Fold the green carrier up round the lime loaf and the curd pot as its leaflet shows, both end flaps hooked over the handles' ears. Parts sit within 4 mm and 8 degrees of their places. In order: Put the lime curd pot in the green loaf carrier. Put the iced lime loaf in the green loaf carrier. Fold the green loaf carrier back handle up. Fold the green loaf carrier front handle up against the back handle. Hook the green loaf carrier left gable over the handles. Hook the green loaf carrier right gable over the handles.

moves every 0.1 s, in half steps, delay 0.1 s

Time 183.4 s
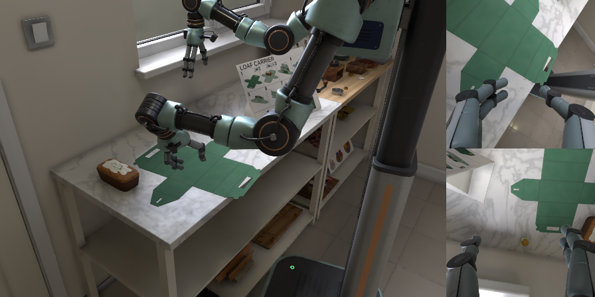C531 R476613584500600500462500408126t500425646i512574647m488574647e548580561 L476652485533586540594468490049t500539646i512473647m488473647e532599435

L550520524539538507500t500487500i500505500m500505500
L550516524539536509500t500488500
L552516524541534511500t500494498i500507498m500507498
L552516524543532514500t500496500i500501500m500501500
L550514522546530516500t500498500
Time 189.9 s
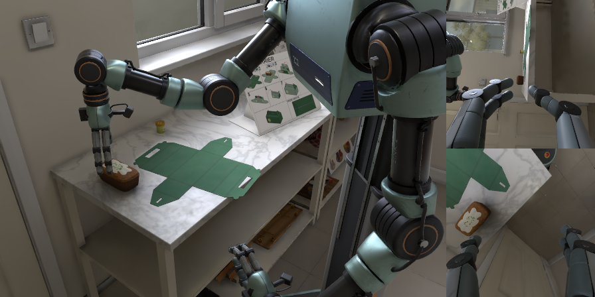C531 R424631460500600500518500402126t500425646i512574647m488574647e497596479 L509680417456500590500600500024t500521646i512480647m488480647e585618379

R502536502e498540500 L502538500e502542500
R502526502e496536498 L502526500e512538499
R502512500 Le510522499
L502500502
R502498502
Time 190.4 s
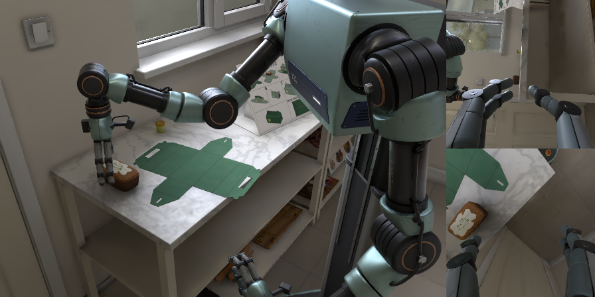C531 R424638460500600500518500402126t500425646i512574647m488574647e496605479 L509687416456500590500600500024t500521646i512480647m488480647e587628379

hold
L500500500
R501500506500502500500t500503500i500497500m500497500
R498500542498514504500t500512500i500489500m500489500
R493502585497528506500i500488500m500488500
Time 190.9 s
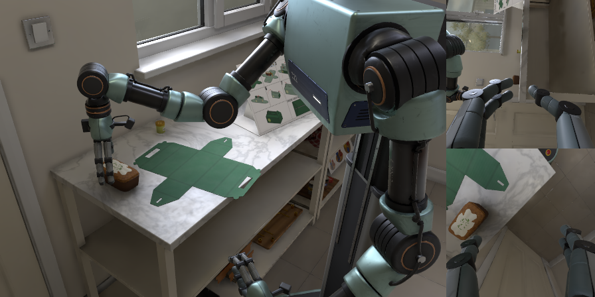C531 R423638461500600500516500401126t500427646i512571647m488571647e496605479 L509687416456500590500600500024t500521646i512480647m488480647e586628379

R491506609495536508500t500510499i500489499m500489499
R491510611497536508500t500507499i500490499m500490499
R495516607499534506500t500506500i500489500m500489500
R497522605501532506500t500506500i500488500m500488500
R501528604501530506500t500506500i500487500m500487500
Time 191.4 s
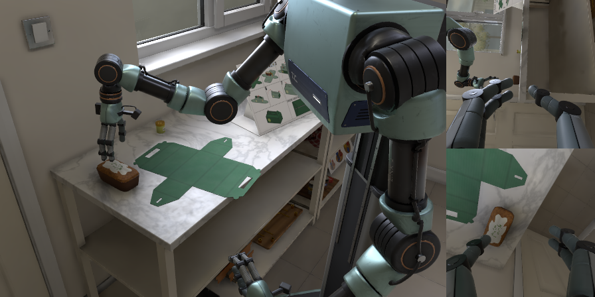C531 R421641490493600499484498401093t500442646i512553647m488553647e498611500 L509687417456500590500600500024t500521646i512480647m488480647e586628379

R503530602501528506500t500508500i500488500m500488500
R505532602502528504500t500508500i500495500m500495500
R507534602502526504500t500509500i500495500m500495500
R509536602504524504500t500509500i500496500m500496500
R510536599504526504500t500509500
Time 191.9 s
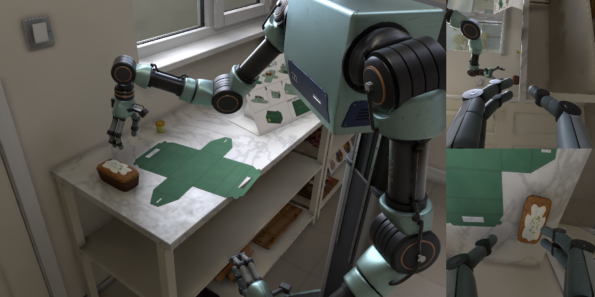C531 R421651518489599503459498409069t500454646i512540647m488540647e504613523 L509687417456500590500600500024t500521646i512480647m488480647e586628379

R513536601504526504500t500503500i500495500m500495500
R514532599504524504500t500502500i500499500m500499500
R517532603504524504500t500505500i500497500m500497500
R516530599504522504500t500503500i500501500m500501500
R519526601506522505500
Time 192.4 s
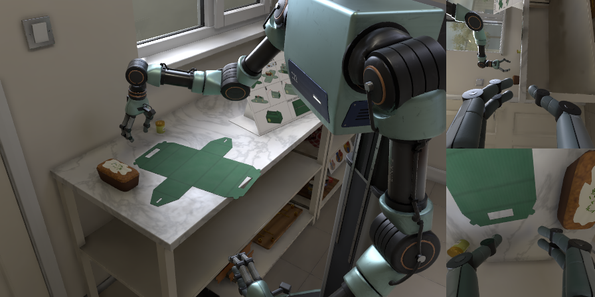C531 R424660543487599509441500420058t500461646i512536647m488536647e511610541 L509687417456500590500600500024t500521646i512480647m488480647e586628379

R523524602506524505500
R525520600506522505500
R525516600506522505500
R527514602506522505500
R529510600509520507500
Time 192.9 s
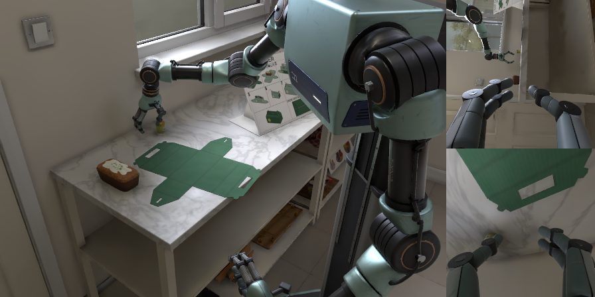C531 R430667571486598517425501434057t500462646i512537647m488537647e517604554 L509687417456500590500600500024t500521646i512480647m488480647e586628379

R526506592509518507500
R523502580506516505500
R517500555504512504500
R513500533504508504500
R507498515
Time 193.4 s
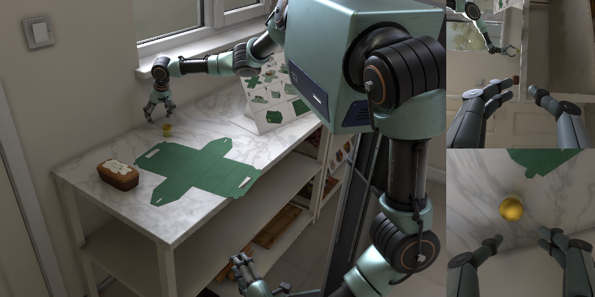C531 R436669596484595525415500448057t500462646i512537647m488537647e521599562 L509687417456500590500600500024t500521646i512480647m488480647e586628379

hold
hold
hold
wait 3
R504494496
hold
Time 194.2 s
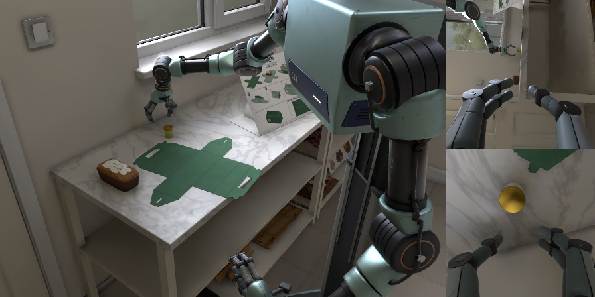C531 R436669597484595526414500448057t500462646i512537647m488537647e522598562 L509687417456500590500600500024t500521646i512480647m488480647e586628379

hold
hold
R520486480
R539478461
R544490456
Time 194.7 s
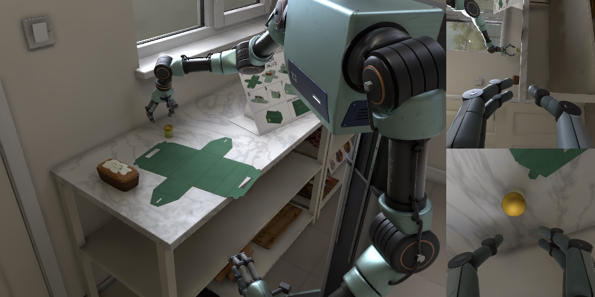C531 R439667594484595526414500448057t500462646i512537647m488537647e524597564 L509687417456500590500600500024t500521646i512480647m488480647e586628379

R539506463
R526512474
R515508483
hold
R504498498
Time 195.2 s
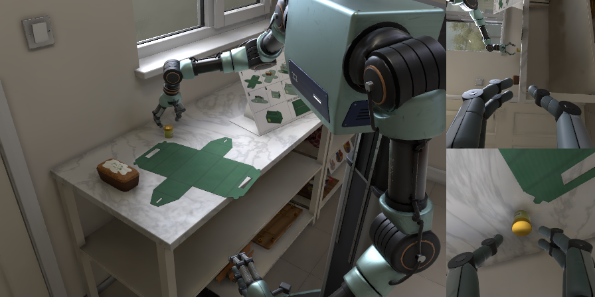C531 R446669587484595526414500448057t500462646i512537647m488537647e533595569 L509687417456500590500600500024t500521646i512480647m488480647e586628379

hold
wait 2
R502510498
R500522498502502500500
R500528498
R502528498500500500500t500504500i500496500m500496500
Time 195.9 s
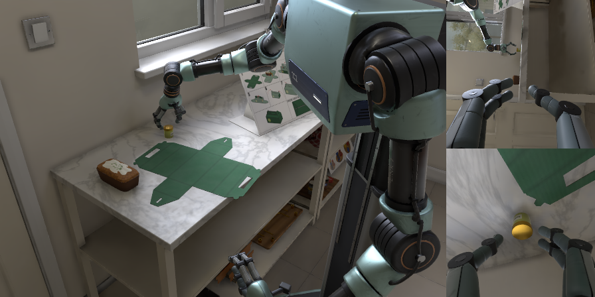C531 R446671587484595527414500449057t500462646i512537647m488537647e533598567 L509687417456500590500600500024t500521646i512480647m488480647e586628379

R504530500t500505500i500495500m500495500
R502528500t500505500i500495500m500495500
R502518498t500505500i500495500m500495500
Rt500505500i500495500m500495500
Rt500505500i500495500m500495500
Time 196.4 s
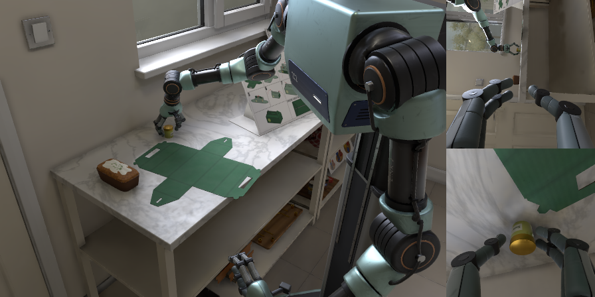C531 R446679587485595527414500449047t500468646i512532647m488532647e531602562 L509687417456500590500600500024t500521646i512480647m488480647e586628379

Rt500505500i500495500m500495500
Rt500505500i500495500m500495500
Rt500505500i500495500m500495500
Rt500505500i500495500m500495500
Rt500502499i500499499m500499499
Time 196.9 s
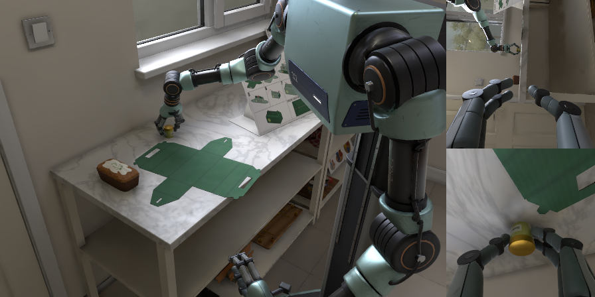C531 R446679586484595527414500449032t500475646i512524647m488525647e532603562 L509687417456500590500600500024t500521646i512480647m488480647e586628379

Rt500505498i500497499m500497499
Rt500509497i500494498m500494498
Rm500493498
Ri500493498
Rm500493498
hold
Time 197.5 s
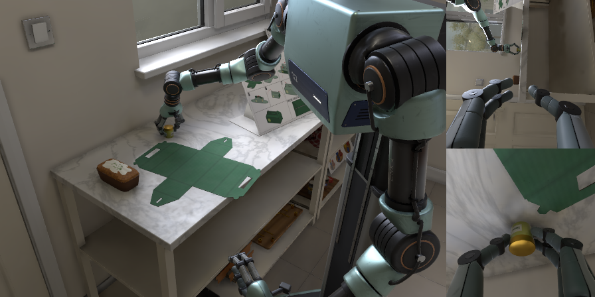C531 R446679586484595527414500449031t500476645i512524646m488524646e532603562 L509687417456500590500600500024t500521646i512480647m488480647e586628379

R502494500
R502480500
R504464498
R507454493
R511452489500504500500
R522460478500508500500
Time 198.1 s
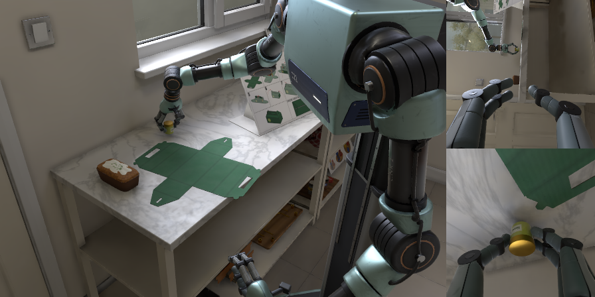C531 R447673586484595527414500449031t500476645i512524646m488524646e533599566 L509687417456500590500600500024t500521646i512480647m488480647e586628379

R535470465500512500500
R550484452500518500500
R561494441500522500500
R570502432500526498500
R570508430500526500500
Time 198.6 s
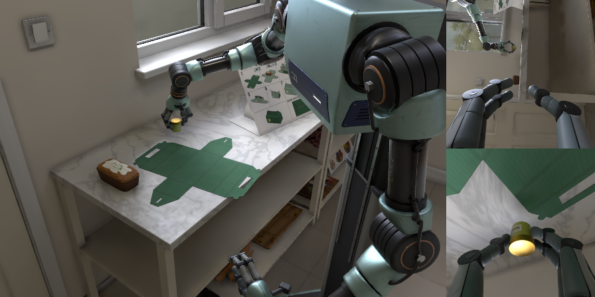C531 R457668575488595529408500461031t500476645i512524646m488524646e540591572 L509687417456500590500600500024t500521646i512480647m488480647e586628379

R572510428498526500500
R572510428498526500500
R570510432500526498500
R567510434500526498500
R554506445500520500500
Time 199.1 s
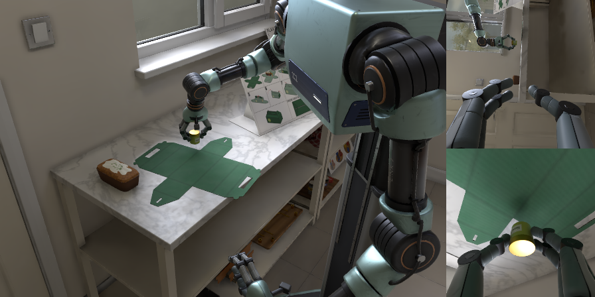C531 R476671557495595531401500485031t500476645i512524646m488524646e550596570 L509687417456500590500600500024t500521646i512480647m488480647e586628379

R544504456500516500500
R532504471500512500500
R519502482500506500500
R507500491
hold
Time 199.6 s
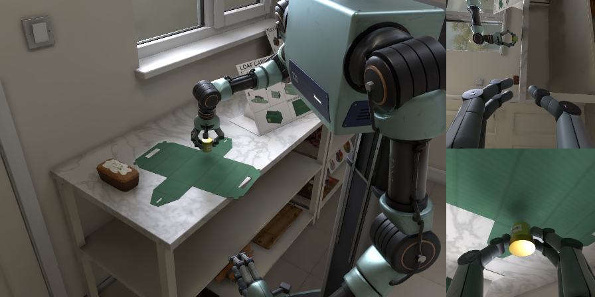C531 R487672546499595531400500498031t500476645i512524646m488524646e557604563 L509687417456500590500600500024t500521646i512480647m488480647e586628379

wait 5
R502498500
hold
R502498500
hold
hold
R502506500
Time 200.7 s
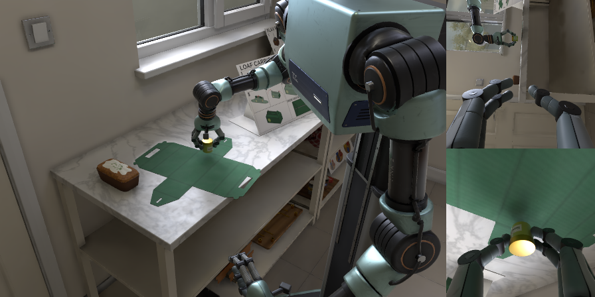C531 R487672546500595531400500498031t500476645i512524646m488524646e557604563 L509687417456500590500600500024t500521646i512480647m488480647e586628379

R502516500
R500522500
R500522498
R502516498
R502510498t500507498i500495499m500495499
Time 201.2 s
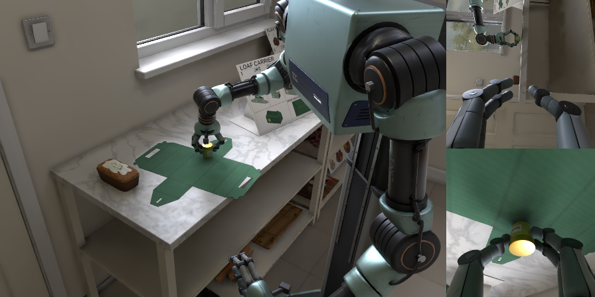C531 R487678546500595531400500498031t500476645i512524646m488524646e559608559 L509687417456500590500600500024t500521646i512480647m488480647e586628379

R502504500t500502500i500498500m500498500
Rt500499500i500501500m500501500
Rt500498500i500502500m500502500
Rt500497500i500503500m500503500
Rt500496500i500504500m500504500
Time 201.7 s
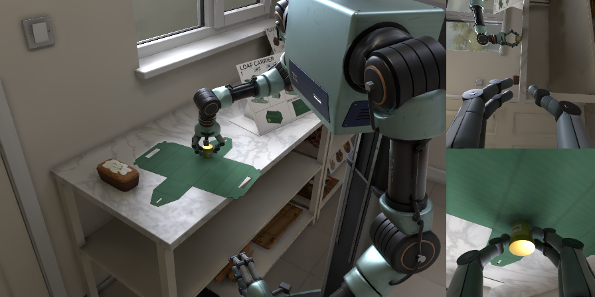C531 R487679546500595531400500498035t500474646i512526647m488526647e559609558 L509687417456500590500600500024t500521646i512480647m488480647e586628379

Rt500490500i500508500m500508500
hold
Ri500505500m500505500
Ri500503500
hold
hold
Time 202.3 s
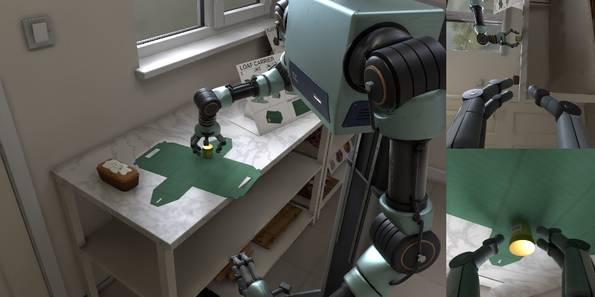C531 R487679546500595531400500498053t500464646i512534647m488534647e559609558 L509687417456500590500600500024t500521646i512480647m488480647e586628379

R496466496
R489436493498496498500t500496500i500504500m500504500
R475430486496490498500t500488500i500513500m500513500
R460442479496486498500t500481500i500520500m500520500
R443454469494480497500i500516500
